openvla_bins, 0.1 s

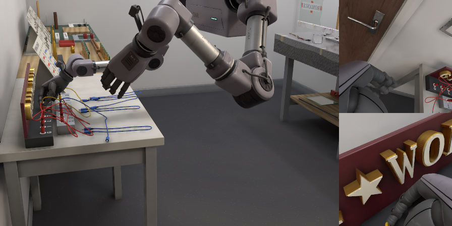R -533 -40 1815, -23 90 -36, -82 3 58, 0, tips 15 38 123, 21 56 124, 5 44 67, -12 41 59, -27 39 54. L -127 -118 1162, -9 13 99, 76 -64 16, 96, tips 15 12 123, 26 -105 124, 5 -106 125, -16 -106 122, -40 -102 103. Base. Camera 648, 0 -94 -34

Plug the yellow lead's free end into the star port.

129 120 129 130 125 126 28 128 127 128 128 129 128 128 129 129 128 128 129 128 128 128 128 128 128 128 128 128 255 128 128 128 128 128 128 128 128 128 128 128 128 128 128 128 128 128 128
